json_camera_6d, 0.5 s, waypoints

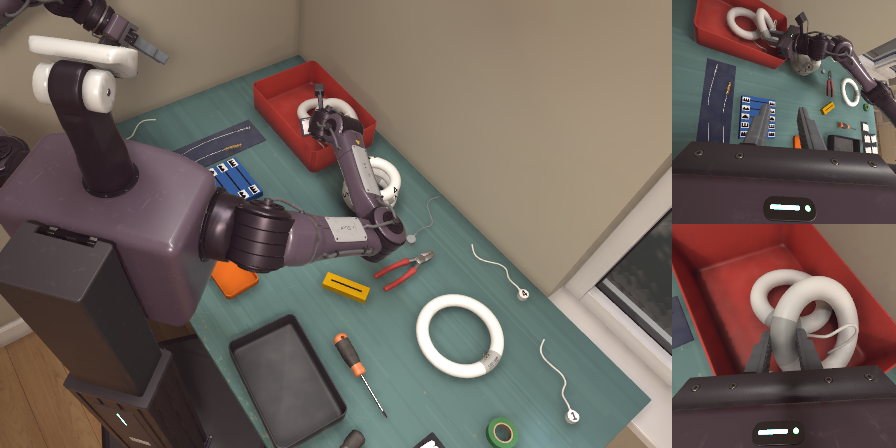R -45 -281 1487, -8 -20 98, 98 -19 4, 29. L -382 -361 1151, 69 39 61, 51 33 -79, 33. Base. Camera 1134, 8 -58 -81
{"right": {"position": [-0.045, -0.281, 1.487], "rotation": [-0.175, -0.961, -0.215, 0.981, -0.188, 0.041], "gripper": 0.029}, "left": {"position": [-0.382, -0.361, 1.151], "rotation": [0.512, -0.858, -0.035, 0.507, 0.335, -0.794], "gripper": 0.033}, "base": [0.000, 0.000, 0.000]}

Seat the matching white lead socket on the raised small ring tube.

{"right": {"position": [-0.039, -0.271, 1.498], "rotation": [-0.171, -0.958, -0.230, 0.981, -0.187, 0.048], "gripper": 0.000}, "left": {"position": [-0.382, -0.361, 1.151], "rotation": [0.514, -0.857, -0.034, 0.505, 0.334, -0.796], "gripper": 0.033}, "base": [0.000, 0.000, 0.000]}
